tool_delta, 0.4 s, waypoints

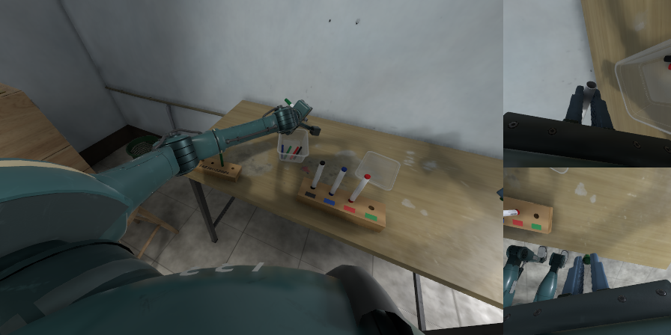R 479 274 202, -1 100 -1, 100 1 -2, 12. L 191 367 628, 48 39 79, -52 85 -10, 13. Base. Camera 496, 0 72 70, 100 0 0

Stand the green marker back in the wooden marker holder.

R501499500500499499488 L502497499500500399487 B500500500
